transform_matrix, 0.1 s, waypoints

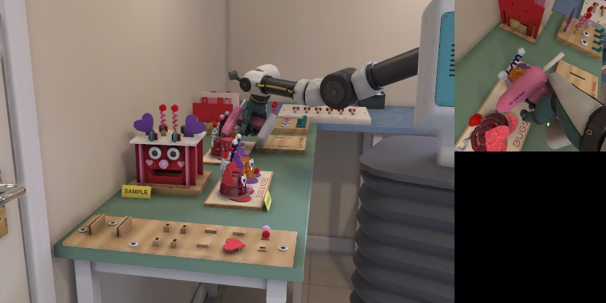R 688 -382 51, 19 41 -89, 37 -87 -32, 0, tips 15 20 125, 18 32 94, 6 35 95, -8 24 74, -18 33 96. Base. Camera -88 979 434, 50 -82 -27, -85 -52 0
matrix: 0.910 0.370 0.185 0.688 0.272 -0.872 0.408 -0.382 0.312 -0.321 -0.894 0.051; gripper: 0.000; thumb: 0.015 0.020 0.125; index: 0.018 0.032 0.094; middle: 0.006 0.035 0.095; ring: -0.008 0.024 0.074; little: -0.018 0.033 0.096
base: 0.000 0.000 0.000

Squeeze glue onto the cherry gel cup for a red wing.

matrix: 0.914 0.369 0.169 0.684 0.275 -0.869 0.411 -0.376 0.298 -0.329 -0.896 0.047; thumb: 0.015 0.020 0.124; index: 0.018 0.031 0.092; middle: 0.006 0.034 0.092; ring: -0.008 0.025 0.069; little: -0.017 0.033 0.097
